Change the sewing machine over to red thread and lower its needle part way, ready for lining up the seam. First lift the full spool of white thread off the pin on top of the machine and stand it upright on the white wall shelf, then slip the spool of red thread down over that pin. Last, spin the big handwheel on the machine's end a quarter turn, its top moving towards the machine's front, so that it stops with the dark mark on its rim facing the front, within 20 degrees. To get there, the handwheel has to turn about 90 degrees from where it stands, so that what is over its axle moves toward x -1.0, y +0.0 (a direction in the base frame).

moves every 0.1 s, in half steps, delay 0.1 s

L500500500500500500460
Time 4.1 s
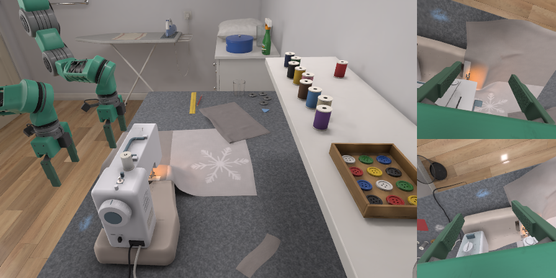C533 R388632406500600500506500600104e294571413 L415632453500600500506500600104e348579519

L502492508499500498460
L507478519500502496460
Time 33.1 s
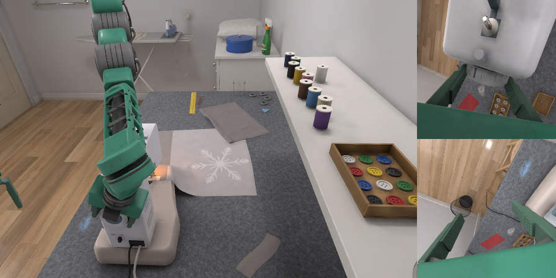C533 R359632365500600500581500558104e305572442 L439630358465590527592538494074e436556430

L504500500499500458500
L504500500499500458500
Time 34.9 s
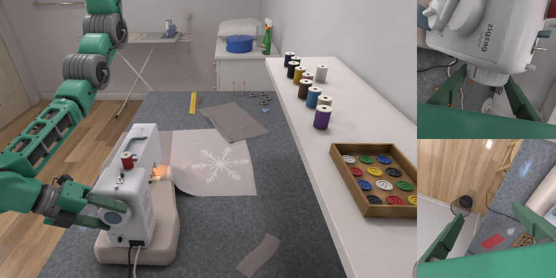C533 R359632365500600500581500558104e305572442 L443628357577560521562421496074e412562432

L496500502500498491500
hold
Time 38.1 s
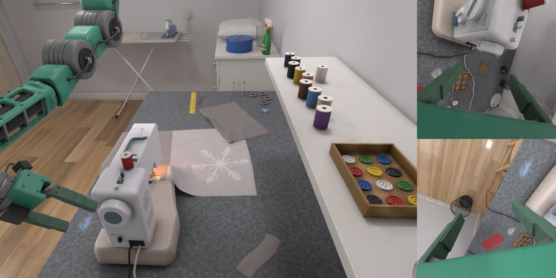C533 R359632365500600500581500558104e305572442 L429613345562575523578438495097e410550422

hold
hold
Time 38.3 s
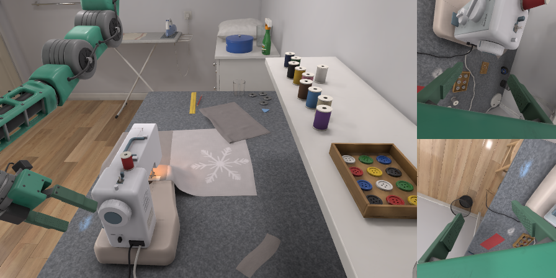C533 R359632365500600500581500558104e305572442 L429613345561576523579438495097e410550422

hold
hold
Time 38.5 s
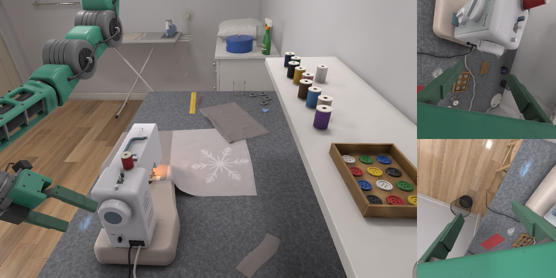C533 R359632365500600500581500558104e305572442 L429613345561576523579438495097e410550422

hold
hold
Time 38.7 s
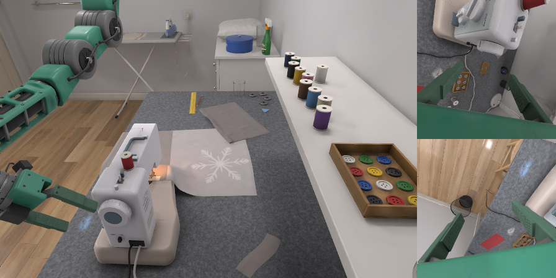C533 R359632365500600500581500558104e305572442 L429613345561576523579438495097e410550422

hold
hold
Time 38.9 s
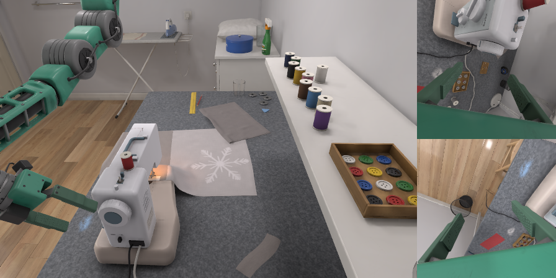C533 R359632365500600500581500558104e305572442 L429613345561576523579438495097e410550422

hold
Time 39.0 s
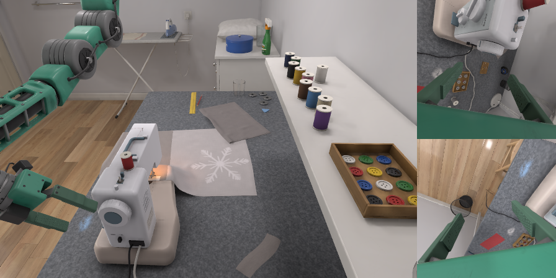C533 R359632365500600500581500558104e305572442 L429613345561576523579438495097e410550422

hold
hold
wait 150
done
